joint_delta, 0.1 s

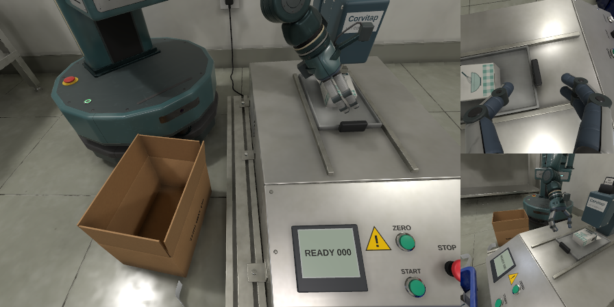R joints -39 36 65 95 120 26 -62, 620 203 321, 50 41 -77, 63 -77 0, 60, tips 0 -38 122, 10 36 123, -10 36 123. Torso joints 209. Camera 778 -247 614, -52 42 -74, 67 74 -5

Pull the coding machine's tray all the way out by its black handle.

R500499495504499499503501t500501501i500500500m500500500 T475
